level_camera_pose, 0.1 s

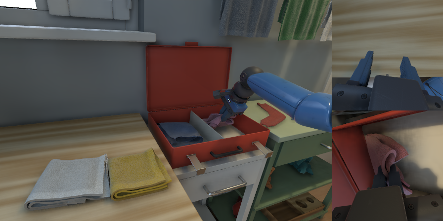R 256 335 715, -17 88 45, 30 48 -83, 9. L -157 223 20, -33 81 49, 95 29 15, 55. Base. Camera 1103, 2 41 91, 100 -5 0
R564584429483588545530548417009 L461556255467581549595529515055 B500500500

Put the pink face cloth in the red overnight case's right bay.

R565589425484587546529549418005
